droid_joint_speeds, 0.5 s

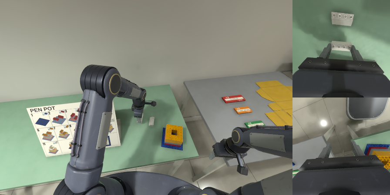R joints 7 10 -19 135 -30 30 -3, 279 -323 114, 0 0 -100, -5 100 0, 66. L joints -23 55 -17 91 -9 40 107, 508 98 55, 0 0 -100, -100 4 0, 62. Torso joints 507. Base. Camera 52 8 759, 67 7 -74, 10 -99 0

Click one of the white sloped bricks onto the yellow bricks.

[0.00, 0.00, 0.00, 0.00, 0.00, 0.00, 0.00, 0.40, -0.22, -0.09, 0.32, -0.04, -0.25, 0.25, -0.57, 0.52, 0.000, 0.000, 0.000, 0.000]
